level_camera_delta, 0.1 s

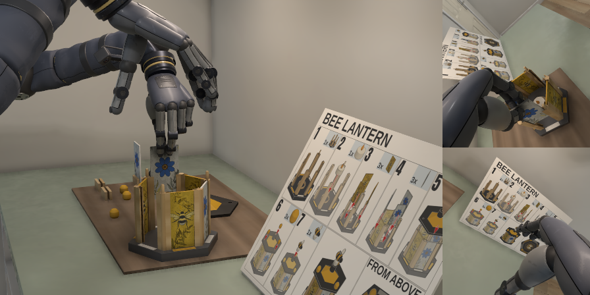R -80 156 955, 0 100 0, 97 0 26, 96, tips 15 -12 123, 21 106 124, 4 106 125, -13 107 122, -28 104 102. L -107 297 1307, 3 100 -6, -33 7 94, 0, tips 15 -40 124, 24 -53 125, 6 -54 125, -10 -43 56, -22 -42 51. Camera 470, 0 22 98, 100 1 0

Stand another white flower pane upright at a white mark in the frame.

R500500500 L500533501500500500500t501490497i499504499m500505497r500500500l501500500
